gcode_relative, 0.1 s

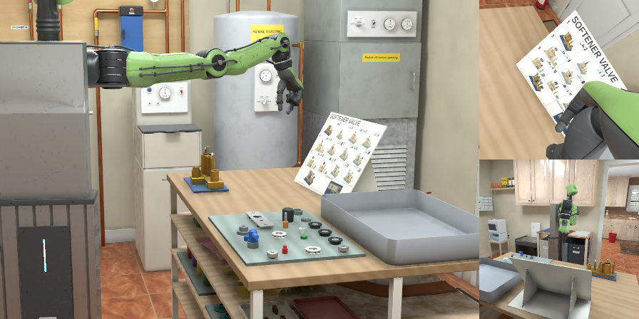R 393 -725 1129, -31 26 -91, 45 -81 -38, 10, tips 15 29 125, 15 65 125, 6 43 74, -10 40 66. Base. Camera -1992 -330 1401, 98 -10 -18, -10 -100 0

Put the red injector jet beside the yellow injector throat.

G91 G1 X-20.2 Y-8.5 Z5.1 A0.7 B-0.9 C0.3 S10.2
